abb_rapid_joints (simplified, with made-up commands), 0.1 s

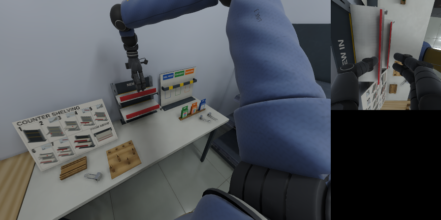R joints 133 28 -128 96 -74 37 -33, 791 -209 338, -4 -2 -100, -100 -5 4, 38, tips 0 -31 177, 15 30 178, -15 30 178. Torso joints 628. Base. Camera 133 -46 657, 69 -38 -61, -48 -88 0
MoveAbsJ [133.4,27.9,-127.9,95.7,-74.1,36.8,-33.3], v10, fine, tool0;
g_MoveTo 38.4;
Set_thumb [0.0,-31.2,176.5];
Set_index [15.2,29.7,177.8];
Set_middle [-15.2,29.7,177.8];
Set_torso [628.3];
Set_base [0.0,0.0,0.0];

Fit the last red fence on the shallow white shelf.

MoveAbsJ [135.7,30.0,-126.5,99.8,-75.6,37.4,-31.6], v300, fine, tool0;
g_MoveTo 39.7;
Set_thumb [0.0,-31.9,176.5];
Set_index [15.2,30.6,177.8];
Set_middle [-15.2,30.6,177.7];
